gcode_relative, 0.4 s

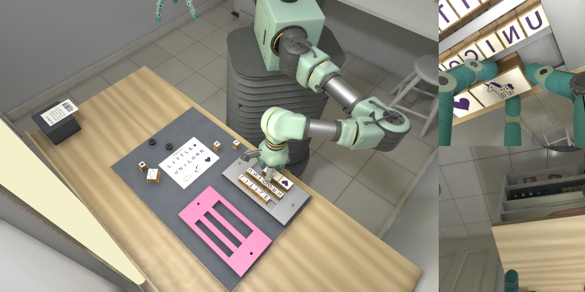R 423 -158 236, 0 0 -100, 0 100 0, 142, tips 0 -82 147, 71 41 147, -71 41 147. L 168 513 54, -2 2 -100, 63 -77 -3, 34, tips 0 24 146, 22 -12 147, -23 -12 147. Base. Camera 383 967 882, -6 -57 -82, -99 13 -1

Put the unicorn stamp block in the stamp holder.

T2 G91 G1 X0.0 Y-0.1 Z13.2 A0.0 B0.0 C0.0 S43.9
T2 M100 (thumb) 0.0 5.0 -0.2
T2 M100 (index) 3.6 -3.0 0.1
T2 M100 (middle) -3.1 -2.8 0.1
